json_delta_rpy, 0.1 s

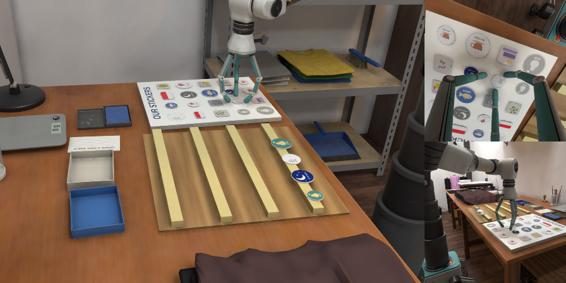R 361 -417 28, 0 0 -100, 22 98 0, 46, tips 0 -29 200, 26 15 199, -25 14 200. Base. Camera 820 834 636, -26 -83 -50, -96 27 6

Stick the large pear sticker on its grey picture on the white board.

{"arm": {"grip": 0.27, "thumb": {"thumb_x": 0.0, "thumb_y": 1.1, "thumb_z": -0.4}}}
